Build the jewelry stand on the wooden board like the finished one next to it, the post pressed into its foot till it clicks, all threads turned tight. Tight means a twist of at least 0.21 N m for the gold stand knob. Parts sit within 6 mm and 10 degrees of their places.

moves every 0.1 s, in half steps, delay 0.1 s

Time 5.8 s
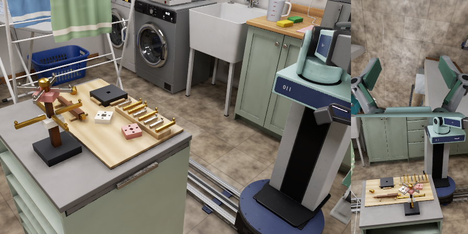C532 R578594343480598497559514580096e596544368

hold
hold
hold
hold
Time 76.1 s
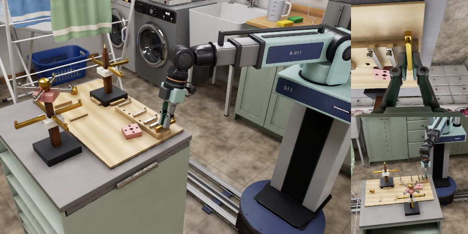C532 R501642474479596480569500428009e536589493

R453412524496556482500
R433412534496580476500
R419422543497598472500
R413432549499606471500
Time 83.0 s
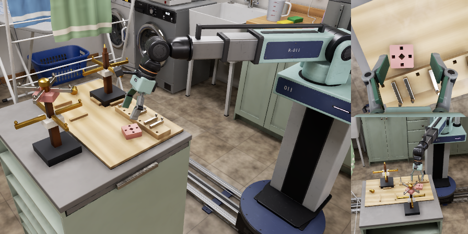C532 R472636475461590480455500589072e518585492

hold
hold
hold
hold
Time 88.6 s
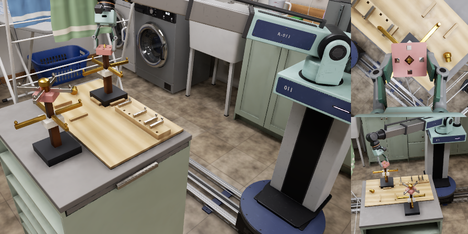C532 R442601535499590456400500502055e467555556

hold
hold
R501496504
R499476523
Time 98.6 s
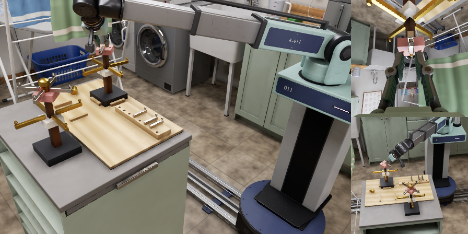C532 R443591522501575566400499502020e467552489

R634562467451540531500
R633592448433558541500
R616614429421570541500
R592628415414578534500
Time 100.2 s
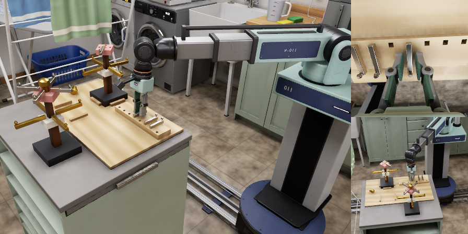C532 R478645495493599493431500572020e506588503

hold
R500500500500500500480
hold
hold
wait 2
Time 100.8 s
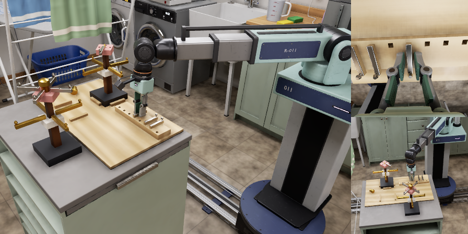C532 R478646495493599493431500572010e506589503

hold
R500496500
R500476500
R498450501500496500500
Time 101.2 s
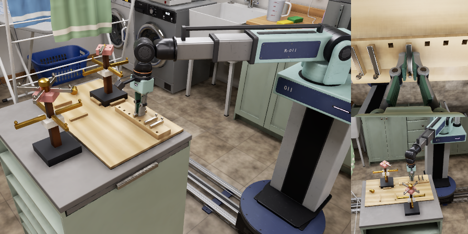C532 R478645495493599493431500572009e506589503

R496414506502476499500
R490388514504450499500
R478366528506420498500
R466356543508398499500
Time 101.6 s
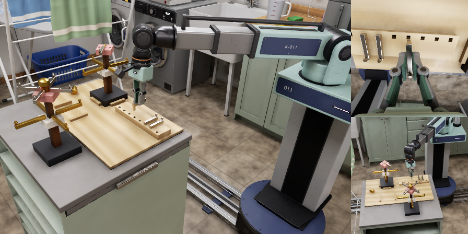C532 R477632496494600493421499561009e505579503

R454358553508386498500
R444368560508380498500
R436382563505378496500
R429394567505376496500
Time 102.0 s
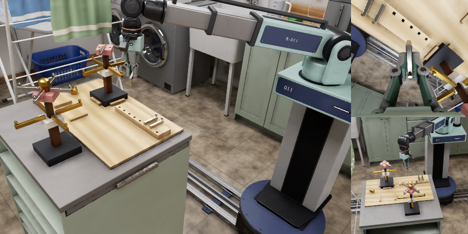C532 R469609504499600495400499503009e496559509

R422404570503376495500
R414412572501376496500
R405422577500376494500
R396432580498376494500
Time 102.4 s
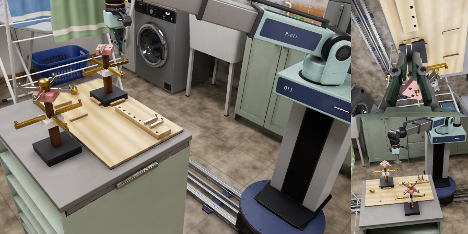C532 R457594515504600497421501439009e481545517

R383450587496380495500
R379468586496388495500
R395498572496408495500
R422524551496430495500
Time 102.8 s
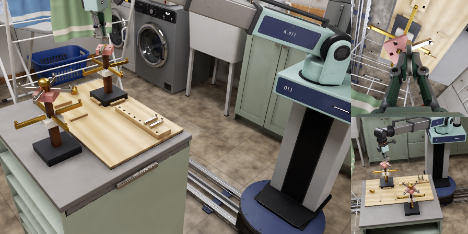C532 R438586529508600499474501403009e461536528

R455534529497458499500
R479530513
R493518504
R500508500500498500500
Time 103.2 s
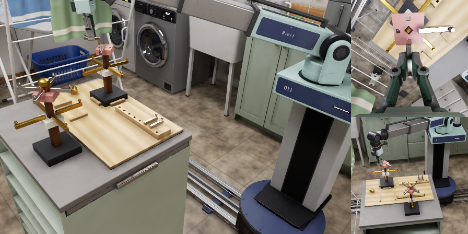C532 R431591534510600500498500400009e449539533

hold
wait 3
R499502498
R497506499
R497510499
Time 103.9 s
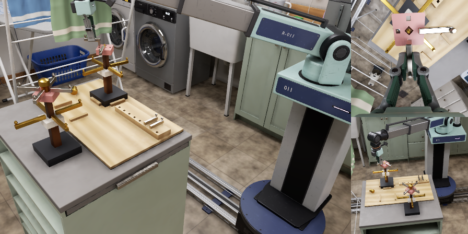C532 R431591534510599500498500400009e449540533

R500514500
R500514500
R500516500
R500516500
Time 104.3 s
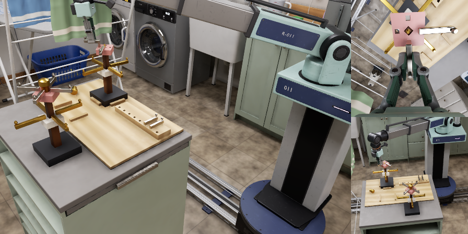C532 R431593534510599500498500400009e449542533

R500516500
R500516500
R500514500
R500510500
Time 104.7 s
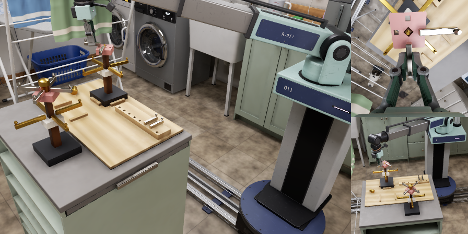C532 R430596534510599500498500400009e449544533

hold
hold
hold
R500502500500500500511
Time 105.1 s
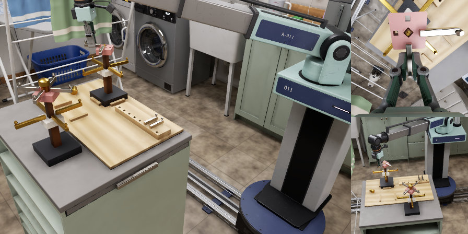C532 R430597534510599500498500400009e449545533

hold
hold
hold
hold
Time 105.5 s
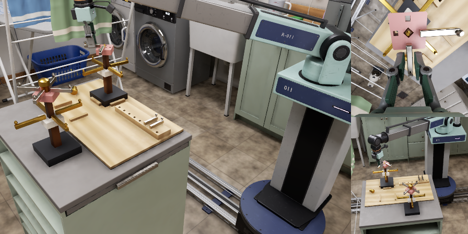C532 R430597534510599500498500400020e449545533

hold
R500488500
R500468500
R508452498
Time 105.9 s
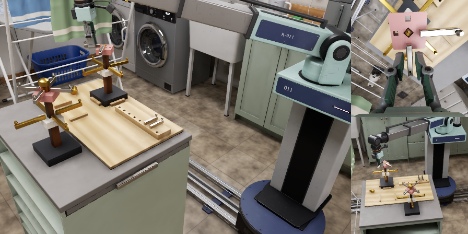C532 R430596534510599500498500400020e449545533

R523448493
R552462479
R590486460499498503500
R619516440494488506500
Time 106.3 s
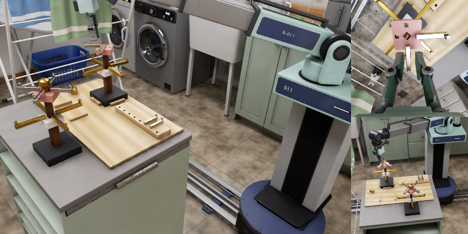C532 R435589532510599500498500400020e452539532

R633542425488474514500
R635564416484460522500
R628578408480450530500
R620586402480444536500
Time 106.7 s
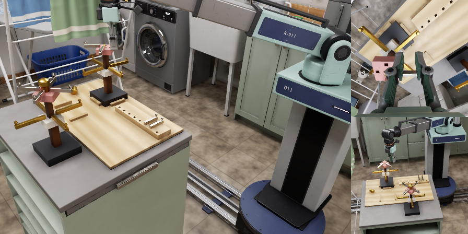C532 R456595520502600495513494401020e475543525

R613592400480440540500
R603600397483440544500
R597606397485440545500
R586612396488446542500
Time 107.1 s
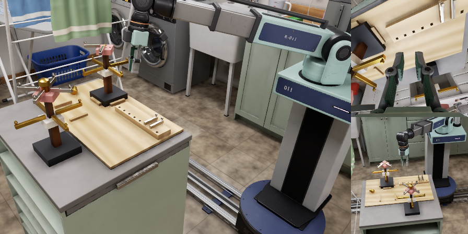C532 R474611504484597482546491412020e504558517

R578616399492454539500
R564616412493466530500
R547610430
R529596455
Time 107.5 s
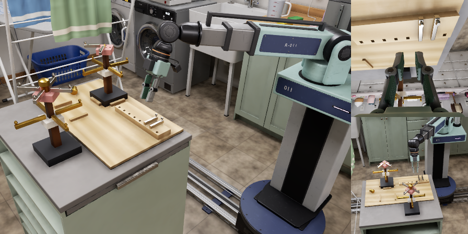C532 R486630488470591472567499426020e526577509

R515578476
R507560489
R503544497500500500500
R500530500
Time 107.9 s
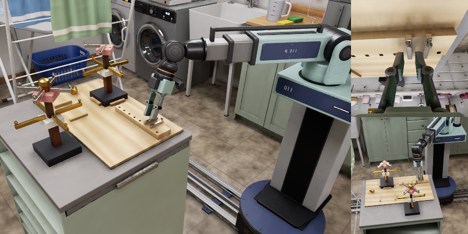C532 R488642484469590470569500428020e531589505

hold
hold
hold
hold
R500500500500500500480
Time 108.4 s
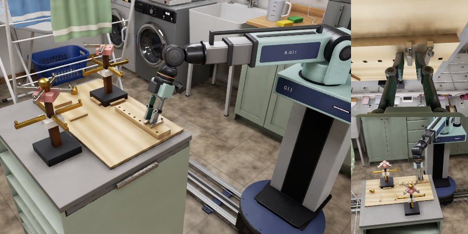C532 R488645484469590470569500428020e531592505

hold
hold
hold
hold
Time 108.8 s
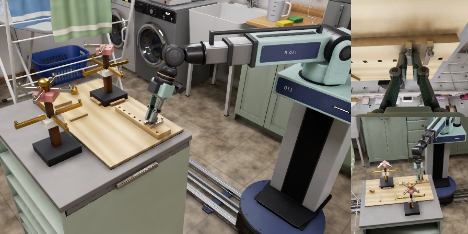C532 R488645484469590470569500428009e531592505

hold
R500488500
R500466500
R496438508
R490416522
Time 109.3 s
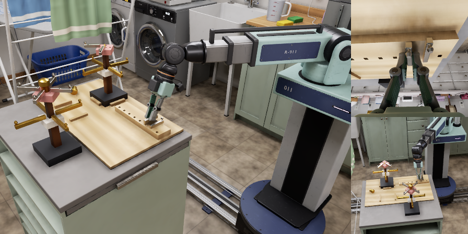C532 R488642484469590470569500428009e531591505

R481396544
R469384567
R458376585502506499500
R450376598501520497500
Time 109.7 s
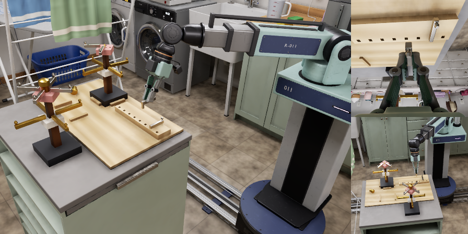C532 R485626491469590470569500427009e528578509

R444380605503538497500
R437386609503556495500
R430392613503570497500
R422398616502578499500
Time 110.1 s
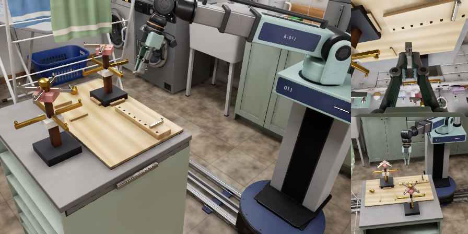C532 R476606508466591478552499415009e521561520

R415408612501578502500
R409420608499572504500
R412442592500560506500
R422466572500542506500
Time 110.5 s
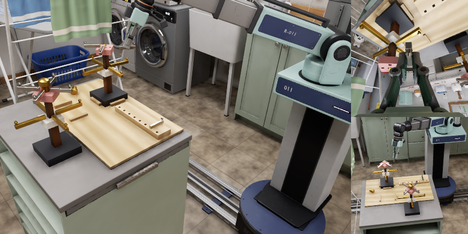C532 R462592526460591494513500401009e511548527

R443490546501524504500
R468506523
R487512511
hold
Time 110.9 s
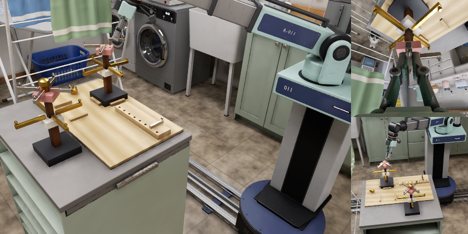C532 R453590533457591501498500400009e502545532

hold
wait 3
R499502498
R497504499
R497508499
